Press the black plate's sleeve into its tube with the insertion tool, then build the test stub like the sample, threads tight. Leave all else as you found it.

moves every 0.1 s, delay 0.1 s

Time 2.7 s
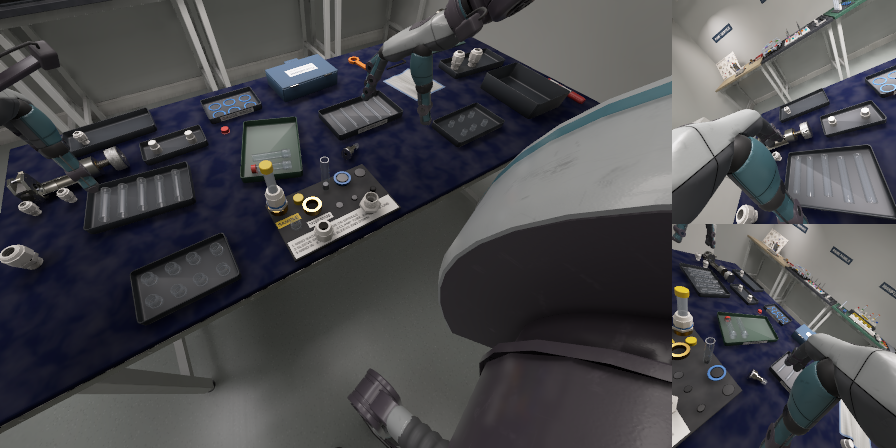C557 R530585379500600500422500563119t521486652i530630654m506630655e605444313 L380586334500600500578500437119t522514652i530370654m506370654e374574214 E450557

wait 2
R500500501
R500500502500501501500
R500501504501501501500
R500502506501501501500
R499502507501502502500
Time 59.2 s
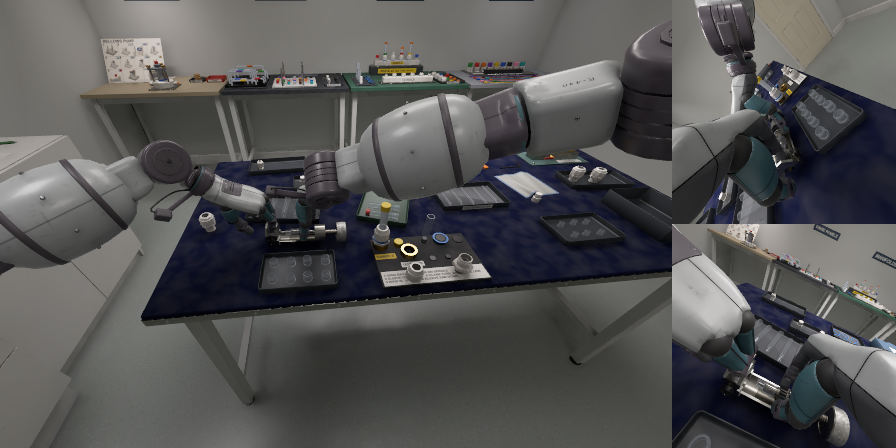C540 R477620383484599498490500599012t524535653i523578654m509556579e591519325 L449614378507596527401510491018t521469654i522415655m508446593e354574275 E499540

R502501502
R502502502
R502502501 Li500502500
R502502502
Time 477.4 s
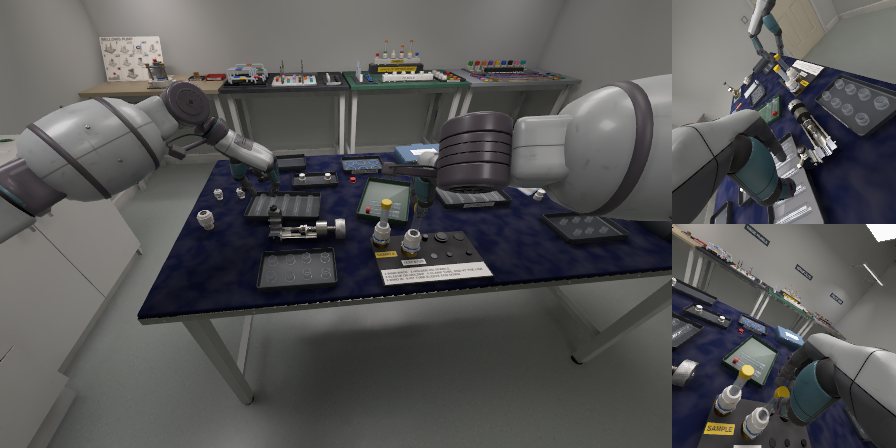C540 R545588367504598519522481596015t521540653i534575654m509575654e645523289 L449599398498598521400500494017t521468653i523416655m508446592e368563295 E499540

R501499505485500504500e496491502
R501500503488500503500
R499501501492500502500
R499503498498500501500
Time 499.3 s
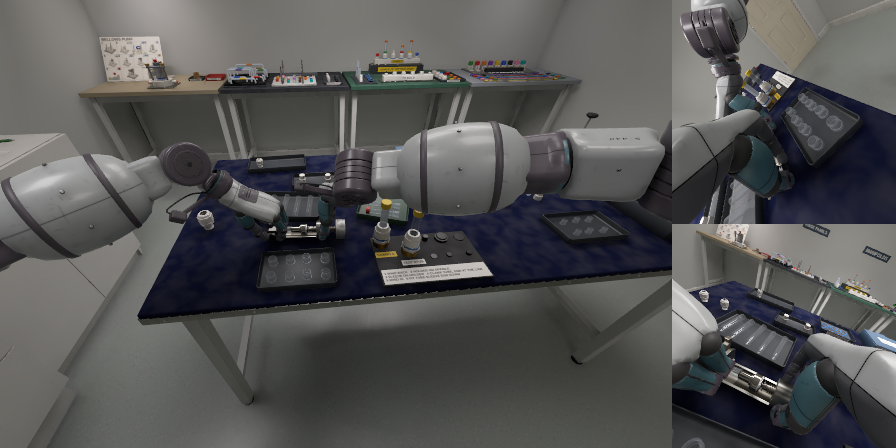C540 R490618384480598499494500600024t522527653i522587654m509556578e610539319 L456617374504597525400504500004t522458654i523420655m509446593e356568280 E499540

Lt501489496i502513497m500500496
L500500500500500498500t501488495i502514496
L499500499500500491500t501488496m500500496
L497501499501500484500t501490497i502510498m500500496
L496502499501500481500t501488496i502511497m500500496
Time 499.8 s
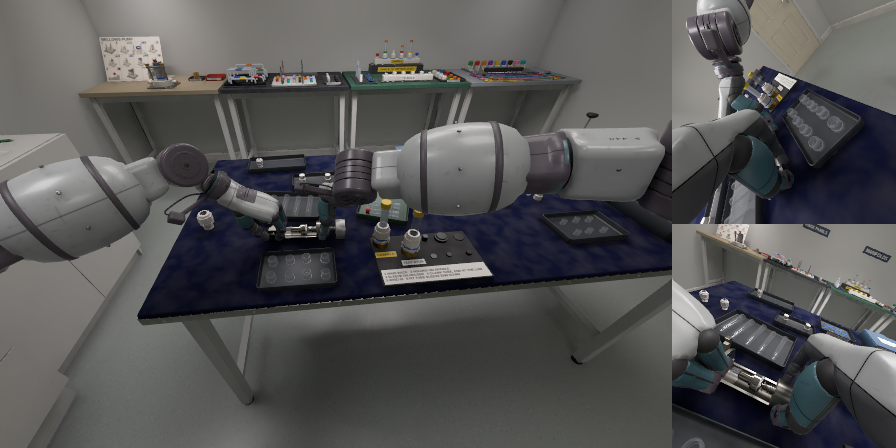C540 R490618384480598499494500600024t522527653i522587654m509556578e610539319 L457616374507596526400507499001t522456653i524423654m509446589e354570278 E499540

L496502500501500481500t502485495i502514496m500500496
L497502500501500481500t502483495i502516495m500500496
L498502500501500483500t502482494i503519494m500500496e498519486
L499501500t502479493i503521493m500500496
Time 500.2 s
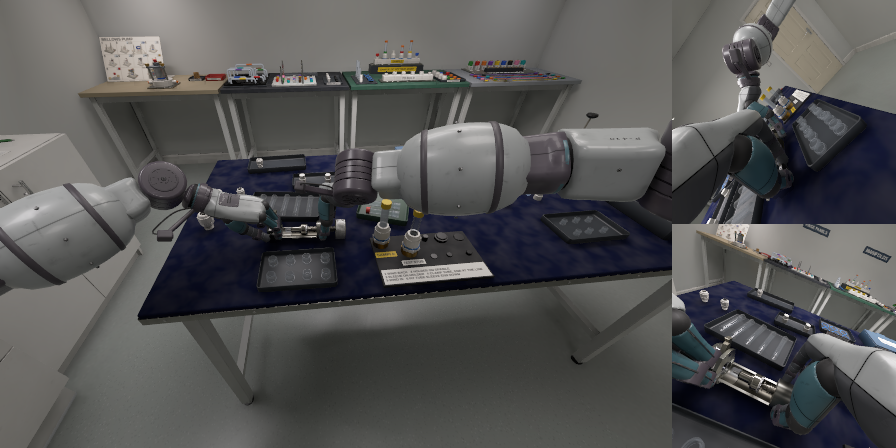C540 R490618384480598499493500600024t521527653i522587654m509556578e610539319 L456617374535590527407537500001t521455653i524422655m509446584e352579270 E499540

L500500501500500497500t503478492i504523492m500499497
Lm500499498
L501500500
Lt502482493i502519493
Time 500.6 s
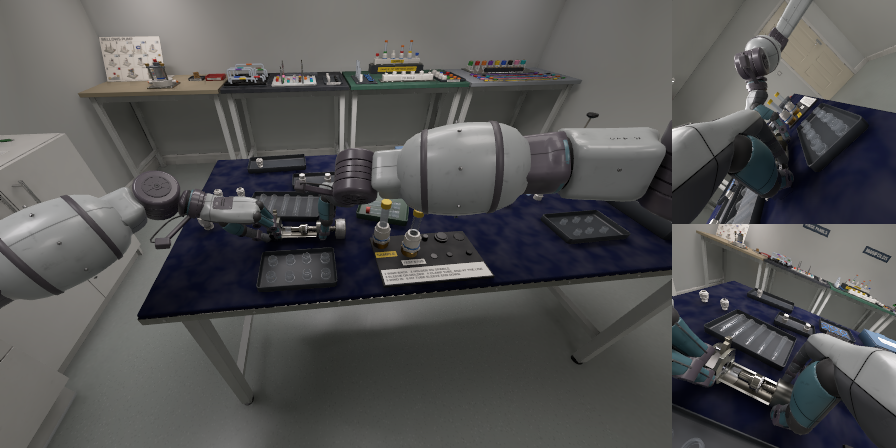C540 R490618384480598499494500600024t522527653i522587654m509556578e610539319 L455617374542586528410544499001t522455653i524422655m509445579e352581268 E499540

Lt501492498i501508498
Lt500501500i500499500
hold
Li500499500
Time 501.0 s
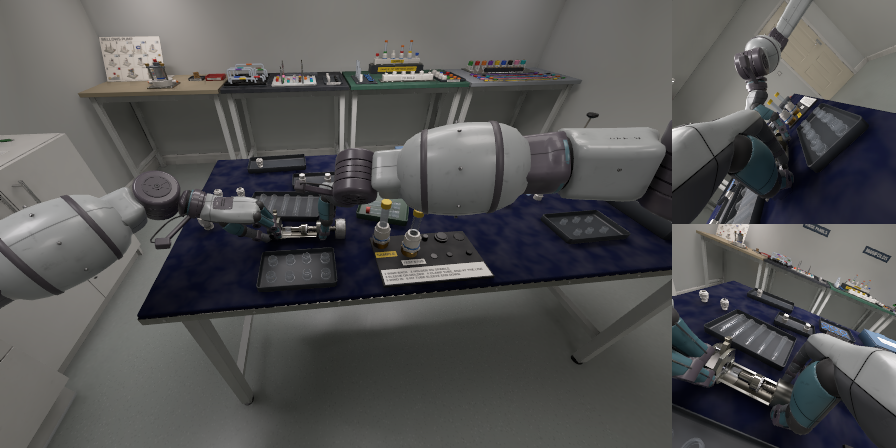C540 R490618384480598499494500600024t521527653i522587654m509556578e610539319 L456617374542586528410544499002t522456653i524422655m509445579e352581268 E499540

Lt500500499i500499500
Lt500501500i500498500
Lt500507500i499495500m500501503
Lt500511500i499494500m500500507
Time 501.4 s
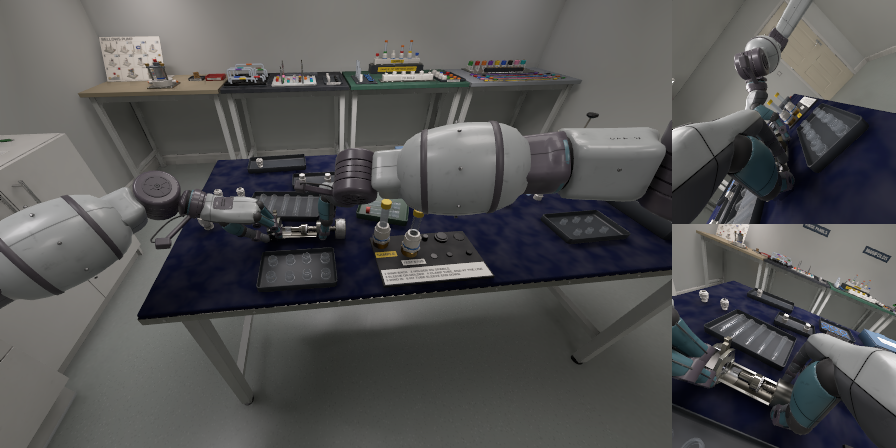C540 R490618384480598499494500600024t522527653i522587654m509556578e610539319 L456617374542586528410544500006t522459653i524420655m509445579e352581268 E499540

Lt500511500i499496500m500502509
Lt499505500i499499500m499500509
Lt500501500m499500506
Lm500500503
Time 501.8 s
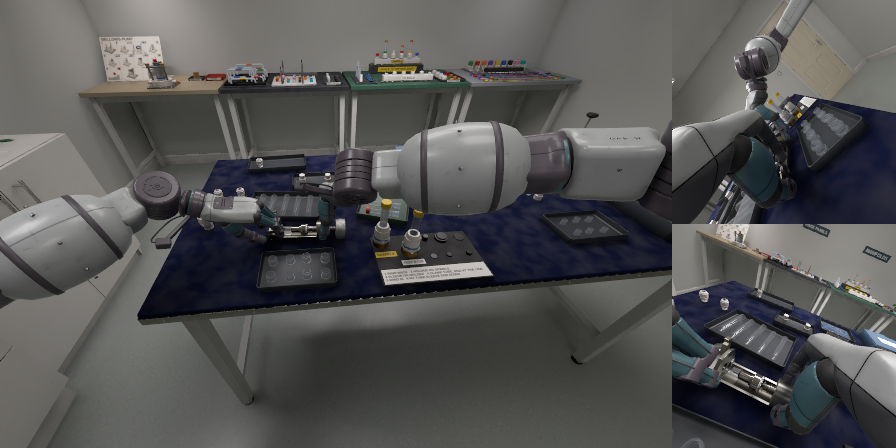C540 R490618384480598499494500600024t522527653i522587654m509556578e610539319 L456617374542586528410544500018t521469653i523415655m509446590e352581268 E499540

L496494494500500498500m500500502
L493486487
L491480492497500505500
L492476504493500515500
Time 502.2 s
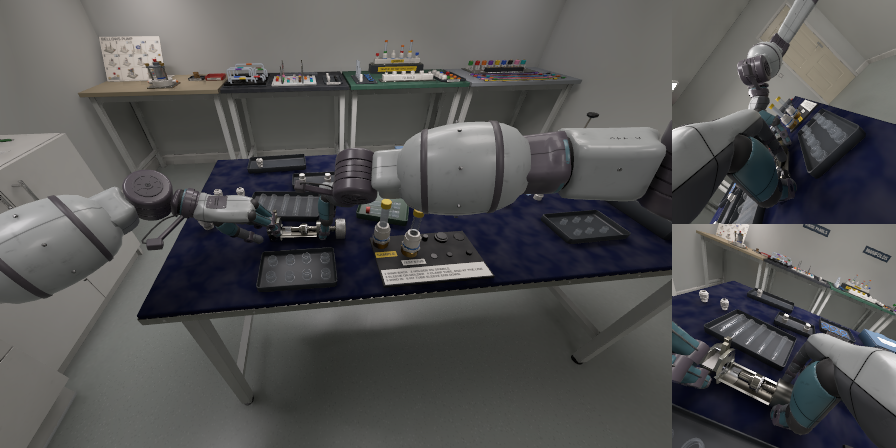C540 R490618384480598499494500600024t522527653i522587654m509556578e610539319 L454613371543586527411545499018t522469653i523415655m508446592e350580265 E499540

L496478515491500521500
L499484521491500522500e518468540
L499493522493499516500
L499501520497499508500
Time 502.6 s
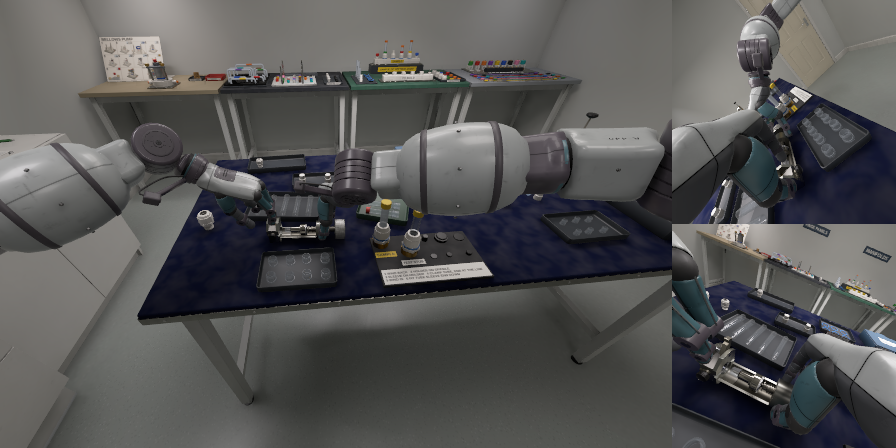C540 R489618384480598499493500600024t522527653i522587654m509556578e609539319 L451605377517597516402518495018t522469653i523415655m508446592e353568277 E499540

L499505519
L499501519
L499502518
L500506517
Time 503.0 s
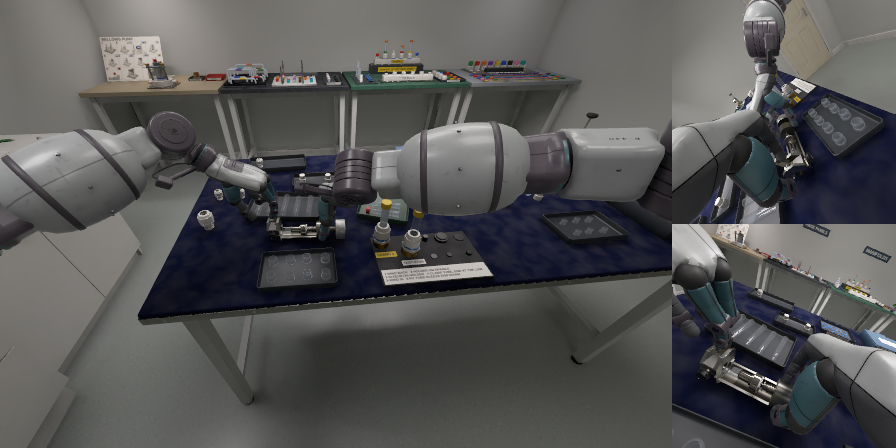C540 R490618384480598499493500600024t522527653i522587654m509556578e610539319 L450606385514598514401515494018t522469653i523415655m508446592e359567285 E499540

L499511513
L499515508i500501499
L500518503e502503501
L500521500
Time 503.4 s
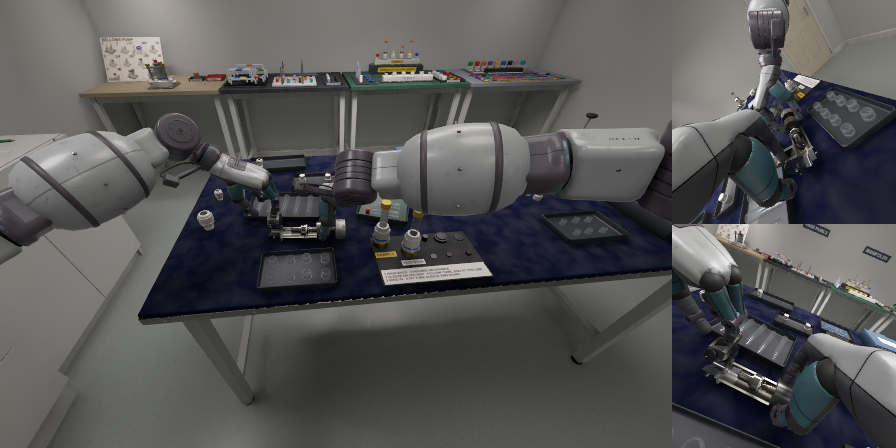C540 R490618384480598499493500600024t522527653i522587654m509556578e610539319 L450609391515598515401516494017t522469653i523417654m508446592e363569289 E499540

L500524498i500499501
L500527497
L500527497
hold
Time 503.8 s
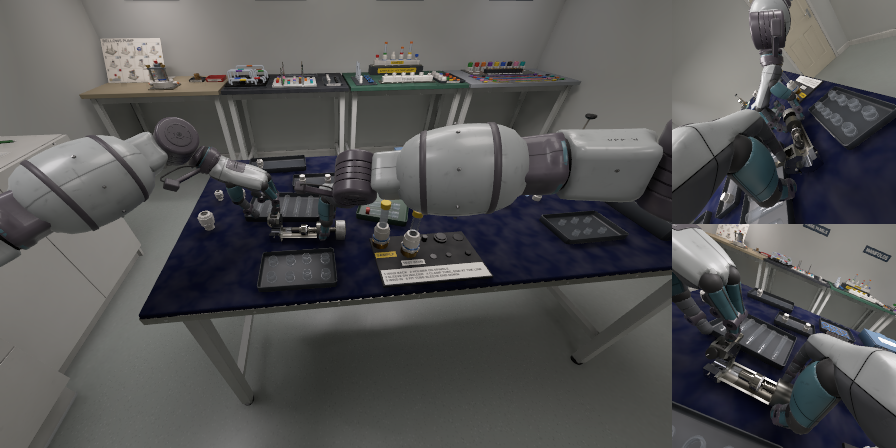C540 R490618384480598499494500600024t522528653i522588655m509556578e610539320 L450609391517597516402519494017t522469653i523416654m508446593e362570288 E499540

hold
L501527498
Li500499502
hold
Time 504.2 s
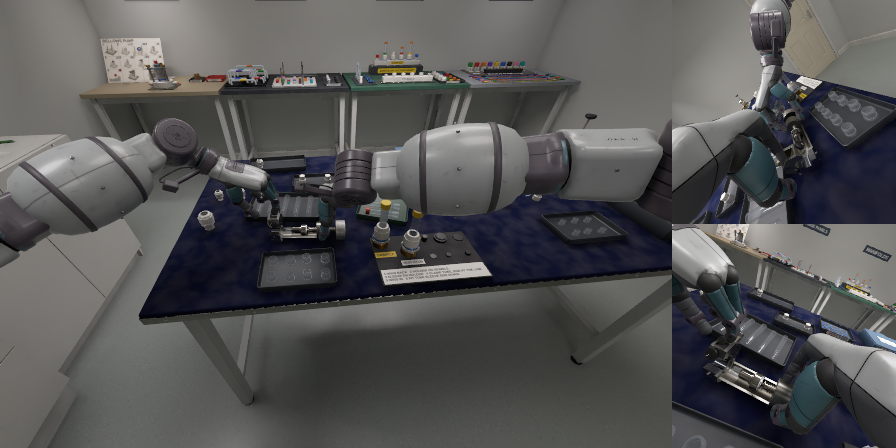C540 R490618384480598498494500600023t522528653i522588655m509556578e609539320 L450609391518597516402519494017t522469653i523416654m508446593e362570288 E499540

hold
hold
Li500499501
hold
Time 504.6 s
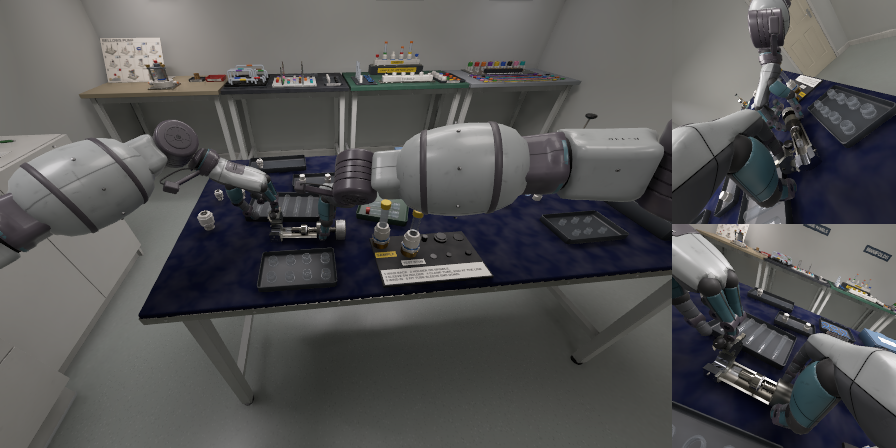C540 R490618384480598498494500600023t522528653i522588655m509556578e610539320 L449611391517597516402519494017t522469653i523416655m508446592e362570288 E499540

L503516498
L502507498i500499500
L502500499i500498500
L501495499
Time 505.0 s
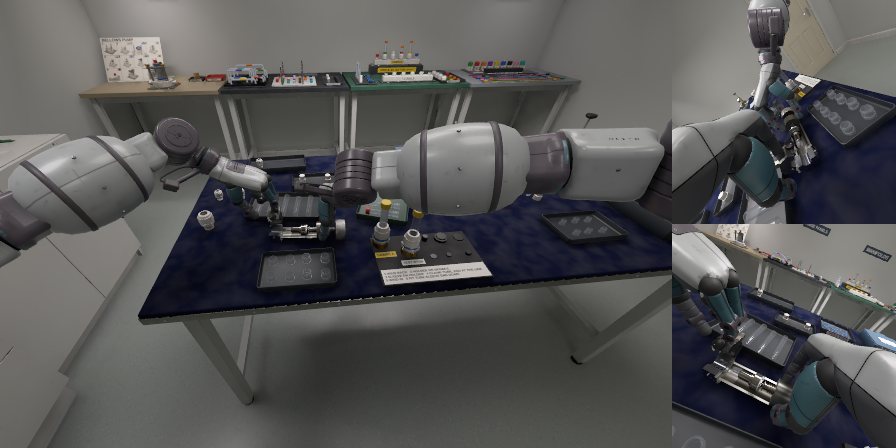C540 R490618384480598499493500600024t522528653i522588655m509556578e610539319 L450610390516598515402517494017t522469653i523417655m508446593e362570288 E499540

L501493499500501504500
L501494497502500506500
L500496496503500508500i500498500
L500496496503500508500
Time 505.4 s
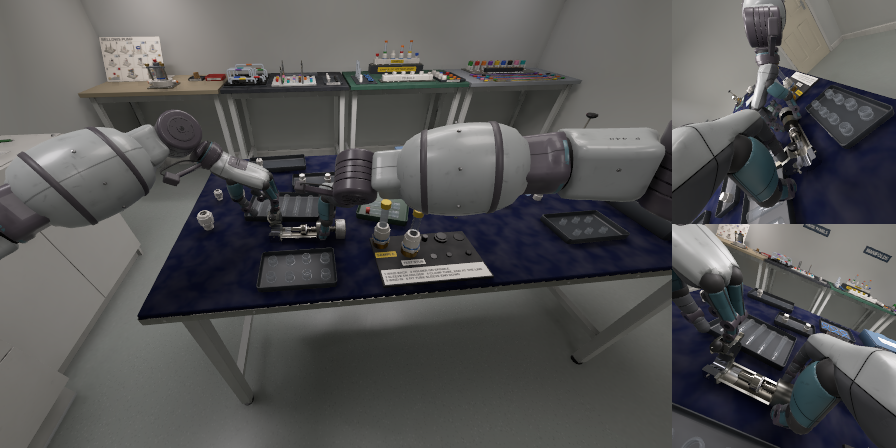C540 R490618384480598499493500600024t522528653i522588655m509556578e610539319 L450608389509598516401510494018t522469653i523416655m508446593e362567288 E499540

L500498495503500507500i500500499e496489499
L501500492502500505500
L501500488501500503500
L501502484i500501500
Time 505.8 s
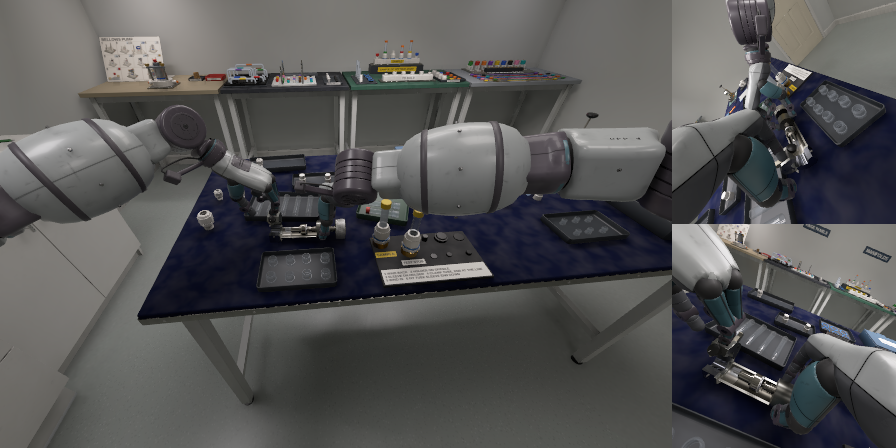C540 R490618384480598499493500600024t522528653i522588655m509556578e610539319 L450607387500598520400501495018t522469653i523415655m508446593e361563288 E499540

L505503476502501499500
L512503467503503498500
L514506466503503497500e486502482
L514510472503503497500
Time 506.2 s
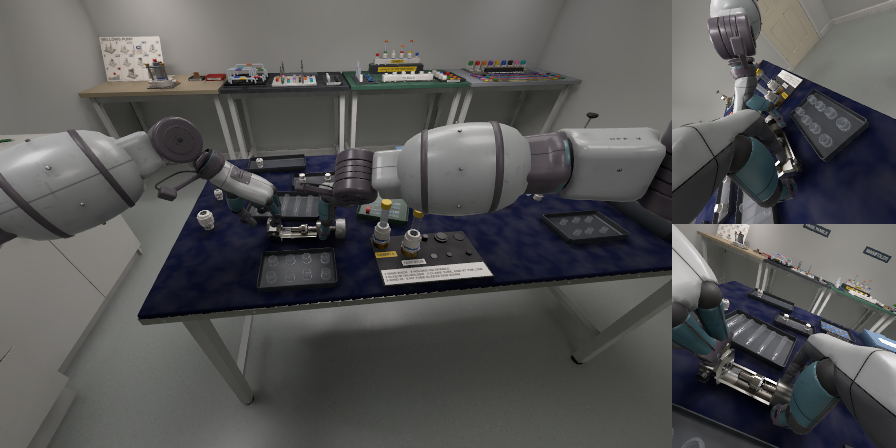C540 R490618384480598499493500600024t521528653i522588655m509556578e610539319 L454607375501597524400502497017t522469653i523416655m508446593e356564282 E499540

L509514486
L504515500500501499500
L501510506
L500505504
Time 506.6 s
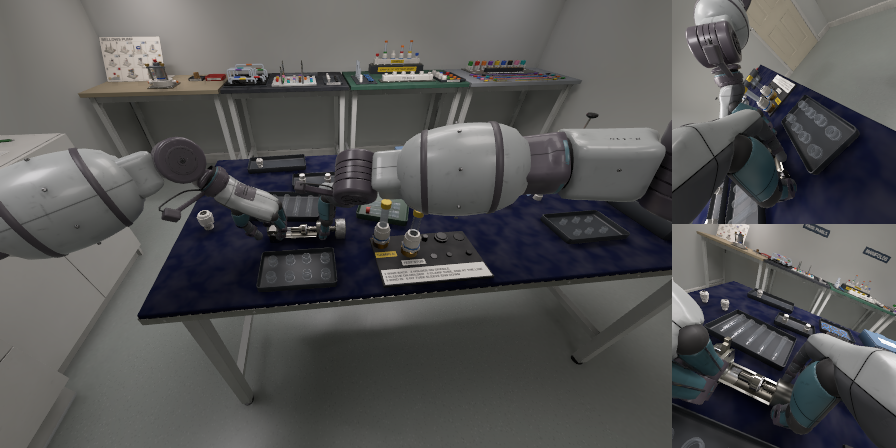C540 R490618384480598499493499600024t521528653i522588655m509556578e610539319 L457613371504597526400504499017t522469653i523416655m508446593e354566278 E499540

hold
hold
L500503502
L500506504
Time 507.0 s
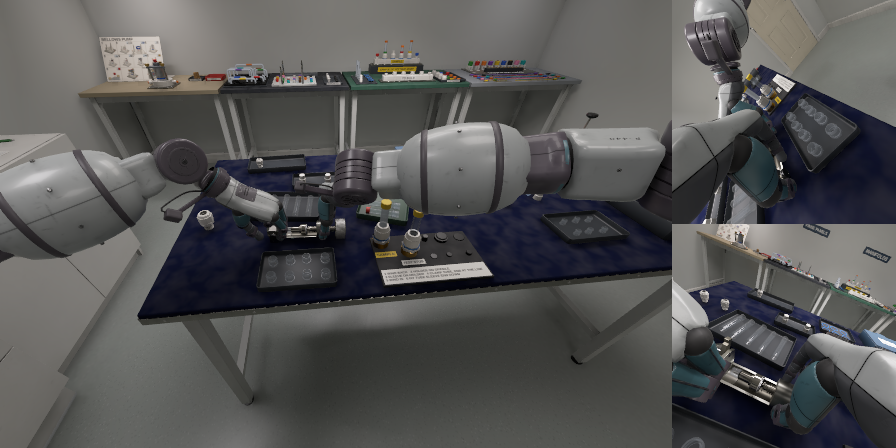C540 R490618384480598499493499600024t521528653i522588655m509556578e610539319 L457614372504597526400504499017t522469653i523416655m508446593e354566279 E499540

L500506504501500500500
L500505504
L499504504
L499504504
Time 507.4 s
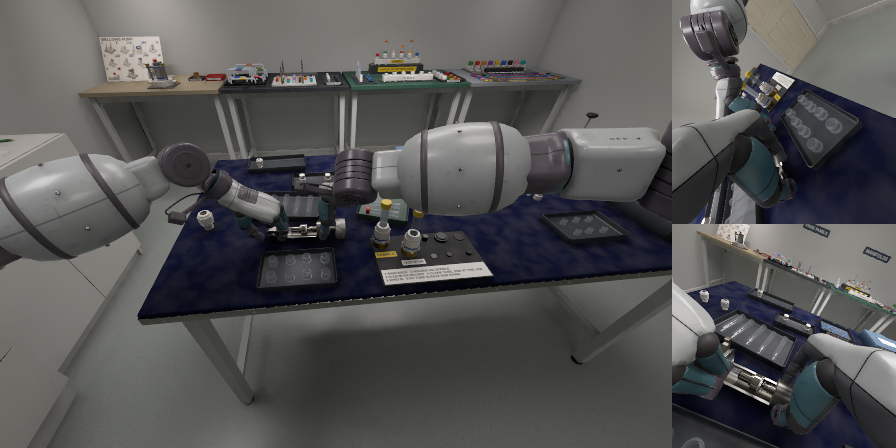C540 R490618384480598499493499600024t521528653i522588655m509556578e610539319 L457616374504596526400504499017t522469653i523416655m508446593e355568279 E499540

hold
hold
hold
Lt500497500i500503500
Lt500496500i500504500
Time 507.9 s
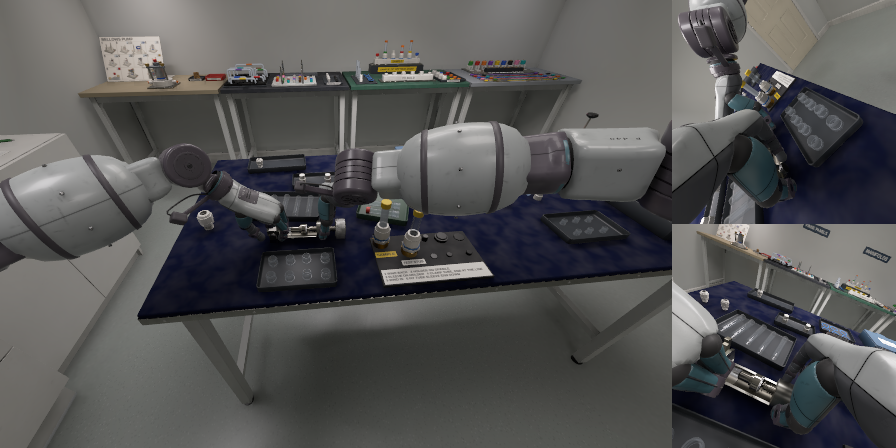C540 R490618384480598499493499600024t521528653i522588655m509556578e610539319 L457617374504596526400504499017t522469653i523416655m508446593e355568280 E499540

Lt500496500i500504500
Lt499497500i500504500
Lt499497500i500504500
Lt500497500i500501500
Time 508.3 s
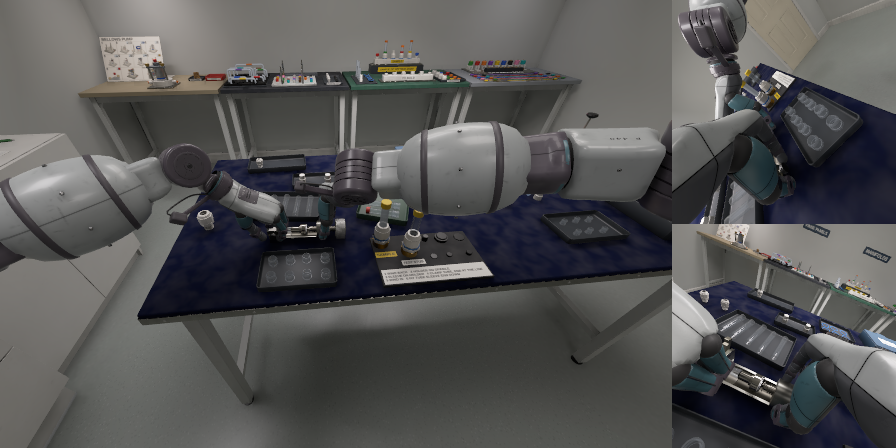C540 R490618384480598499493499600024t521528653i522588655m509556578e610539319 L457617374504596526400504499011t521464653i523420655m508446593e355568280 E499540

Lt500497500i500499500
Lt500497501i500499500
Lt500497500
Lt500496500
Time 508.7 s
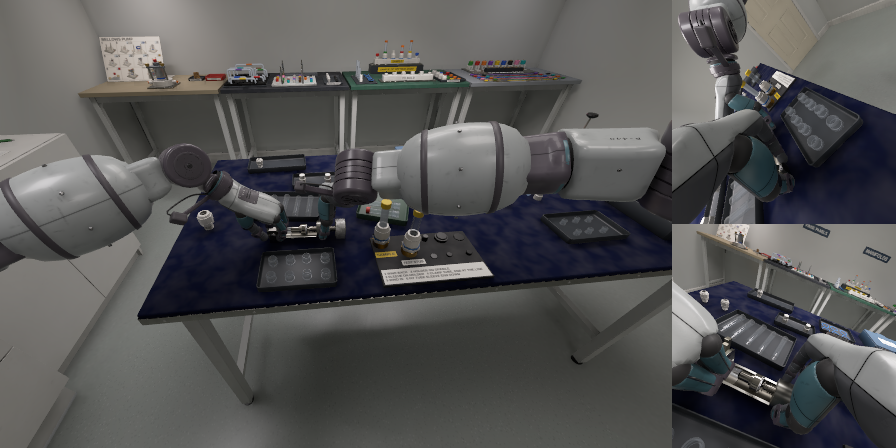C540 R490618384480598499493499600024t521528653i522588655m509556578e610539319 L457617374504596526400504499007t521461653i523420655m508446593e355568280 E499540

Lt500495500
Lt500500499i500501500
Lt500495498i501508498m500500499
Lt501491497i502512497m500501496
L499501500500500494500
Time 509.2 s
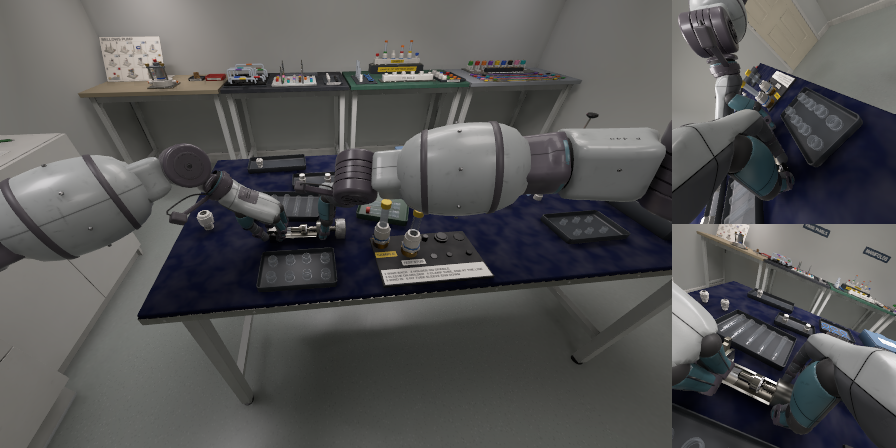C540 R490618384480598499493499600024t521528653i522588655m509556578e610539319 L457617374504596526400504499003t522457653i523421655m508446592e355568280 E499540

L497501500500500484500t500491498i502511497m500500496
L495502500501500476500t500489496i502512496m500500496e489522475
L495502500501500473500t500487496i502515495m500500496
L495502500501500473500t500485495i502517495m500500496
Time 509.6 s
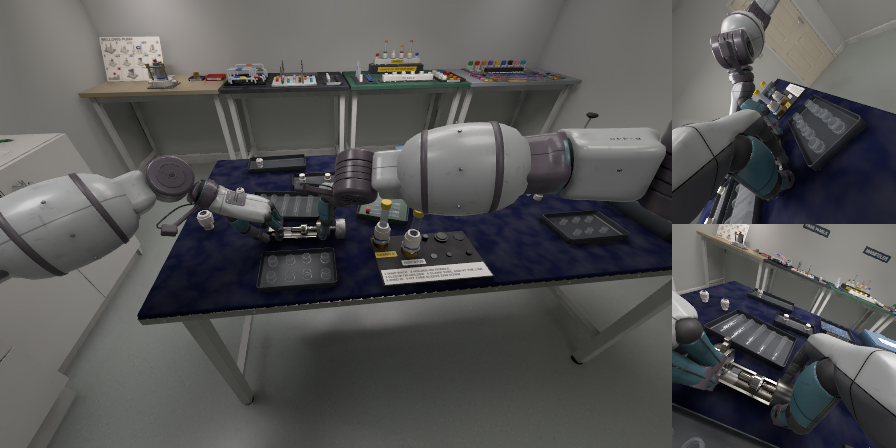C540 R490618384480598499493500600024t521528653i522588655m509556578e610539319 L456617374528592527404529499001t523456652i524422655m509446586e353573274 E499540

L496503500502500473500t500483494i503520493m500500496
L496502501502500479500t501481493i504522492m500500496
L498501501501500489500m500500497
Lm500499497
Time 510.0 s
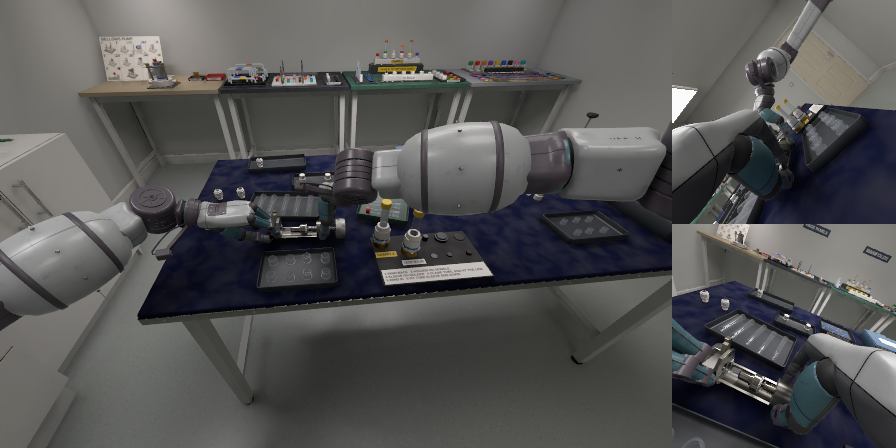C540 R490618384480598499493500600023t521528653i522588655m509556578e610539319 L456617374554579529418557500000t522455652i524423655m509446582e353588264 E499540

hold
hold
Li503520493m500499499
Lt501488496i502513496
Lt500498499i500502499m500500501
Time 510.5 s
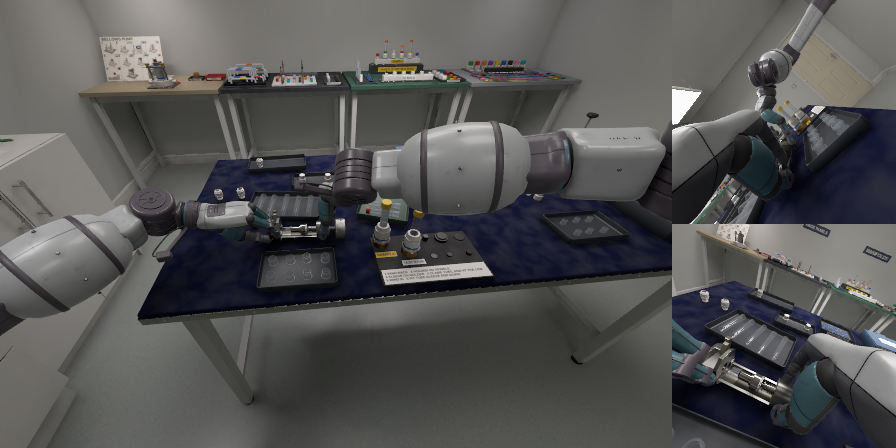C540 R490618384480598499493500600024t522528653i522588655m509556578e610539319 L456617374556577529419559500001t522456652i524423654m509445579e353589264 E499540

Lt500501500i500499500m500501501
hold
Li500499500
Lt500500499i500499500
Lt500502500i500497500
Li500498500
Li500499500
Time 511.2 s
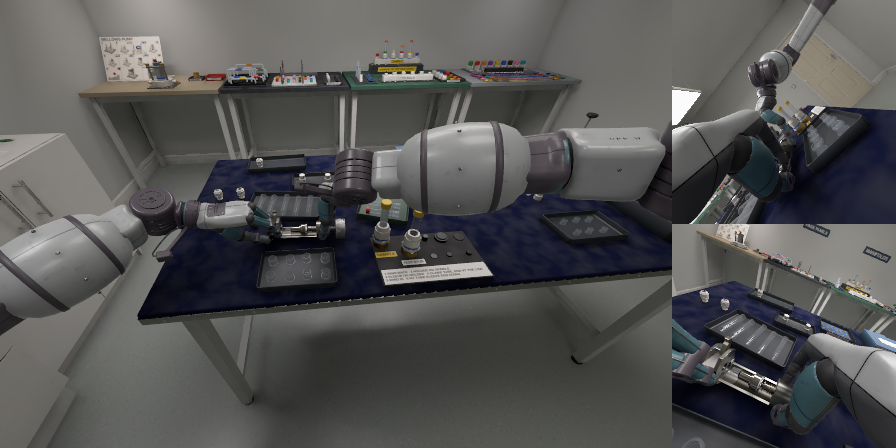C540 R490618384480598499493500600024t522528653i522588655m509556578e610539319 L456617374557577529419559500005t523459652i524421654m509446580e353589264 E499540

Lt499501500i500501500
L501500500500500504500e497490503
L503498499499500514500e495473512
L505496499499500523500
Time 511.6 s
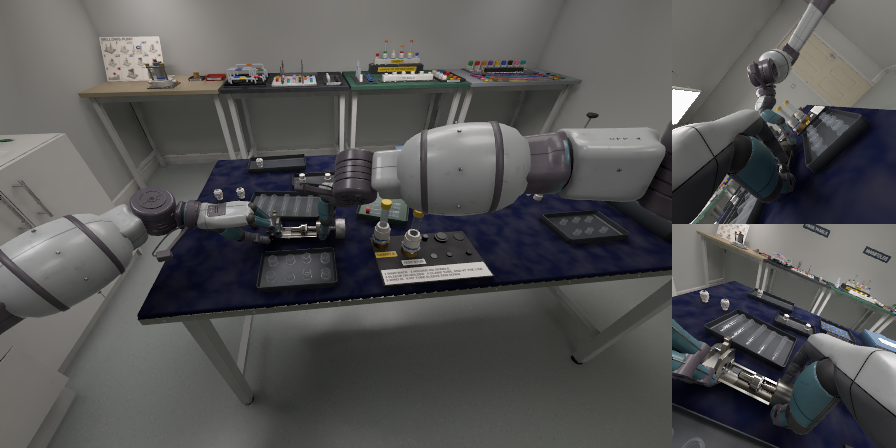C540 R490618384480598499493500600024t521528653i522588655m509556578e610539319 L456617374555578529418557500007t523461653i524420654m509446580e353588264 E499540

L506496499499501527500m500500501
L505498499499501527500
L505498500499500526500t500502500m500500504
L504499501499499522500t499503500i499499500m500500507e510474525
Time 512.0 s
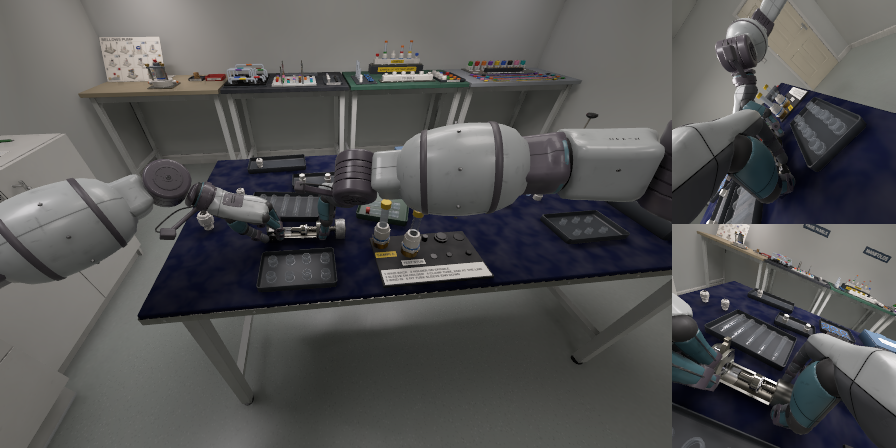C540 R490618384480598499493500600024t521528653i522588655m509556578e610539319 L457617374523593527403524500008t522461653i524420654m509446580e352573274 E499540

L502498501499499513500m500500504
L500499500t499502500i499499500m500502505
Li500499500m500501505
Lm500501504
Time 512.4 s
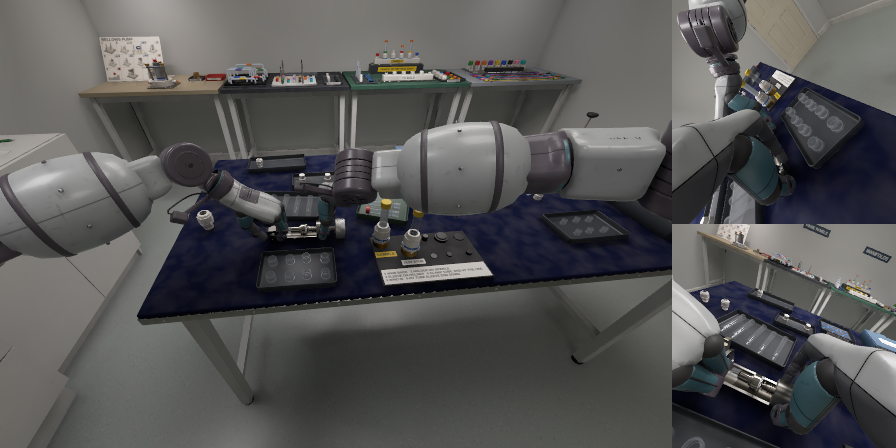C540 R489618384480598499493500600024t521528653i522588655m509556578e610539319 L457616374503596526400503499011t522464653i523419655m509446586e355566280 E499540

Lm500500503
Lt500499501i500502501m500498503
Lt500497501i500504501
Li500505500
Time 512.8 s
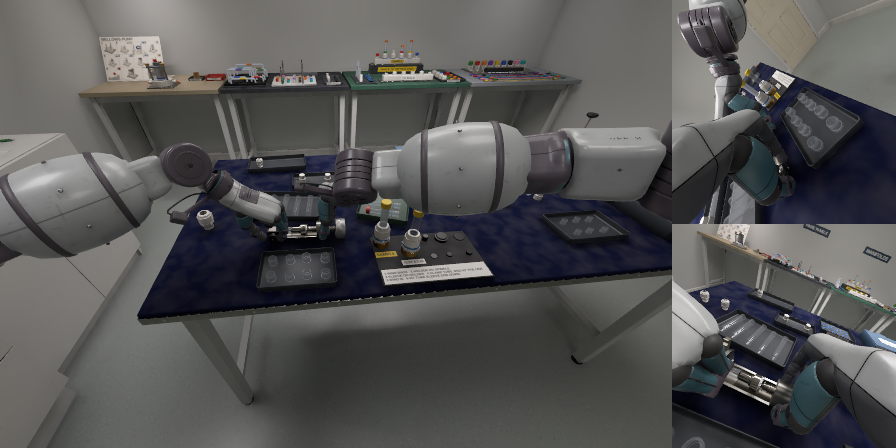C540 R490618384480598499493500600024t521528653i522588655m509556578e610539319 L457616374503597526400504499011t521464653i523419655m509447591e355566280 E499540

Lt500495500i501507500
Lt500495500i500503499
Lt500495500
Lt500495500
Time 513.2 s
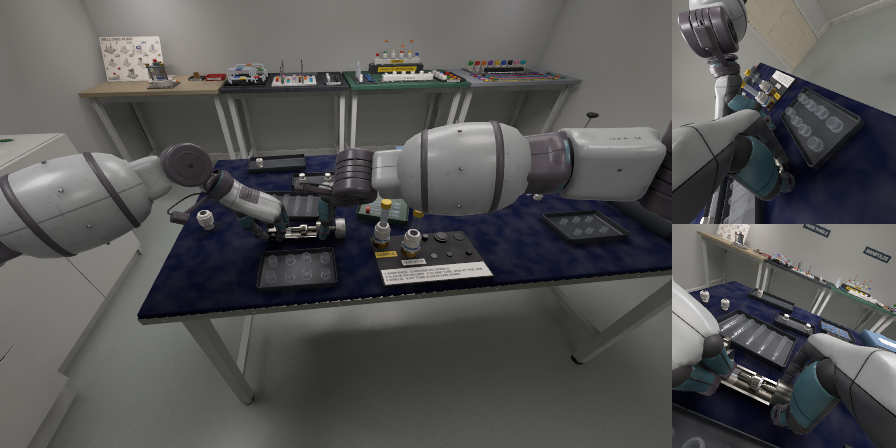C540 R490618384480598499493500600024t521528653i522588655m509556578e610539319 L457616374503597526400504499006t521460653i523422656m509445593e355566280 E499540

Lt500494498i501510498m500500499
Lt501487495i503519495m500500496
Lt502479492i505527491
L499500500500501496500i505526490m500500496
